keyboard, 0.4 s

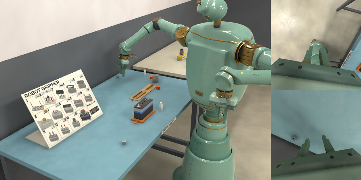R -114 767 2011, -14 99 0, 30 4 -95, 43. L 374 659 1116, -1 100 0, -85 0 53, 23. Base. Camera 845, -1 41 91, 100 2 0

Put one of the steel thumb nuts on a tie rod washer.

R> a23 f15 w70 k1 e10 j2
